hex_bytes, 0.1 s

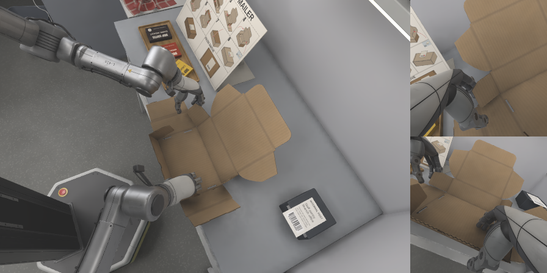R -9 799 194, -12 97 21, 94 4 35, 75, tips 11 6 134, 25 96 135, 6 98 135, -11 94 132. L 15 779 466, -6 96 -26, -91 -16 -39, 49, tips 13 -18 134, 25 -84 135, 6 -83 135, -11 -84 131. Base. Camera 1622, 9 90 42, 100 -10 0

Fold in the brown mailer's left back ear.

8067FB7FF80080080049A80080080080080080080C7F57F680180D7F587189B7C984283D81B8888008008007FE80880D800800800800800800800800800
